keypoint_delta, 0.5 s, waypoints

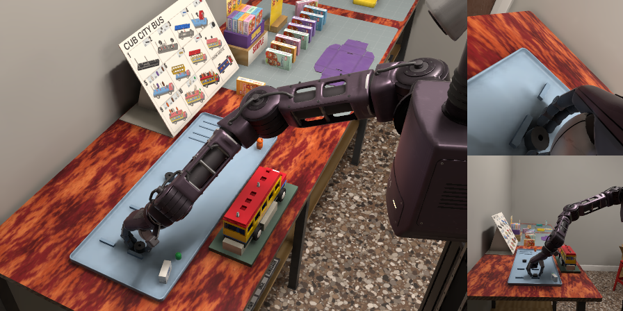R -210 968 794, 0 100 0, -89 0 45, 29, tips 13 20 104, 19 61 105, 5 61 105, -8 34 55, -18 33 49. Base. Camera 987, 0 66 75, 100 0 0

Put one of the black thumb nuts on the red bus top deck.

R500500500494500503506500496t500502501i500494501m500495501r500501501l500500500 B500500500
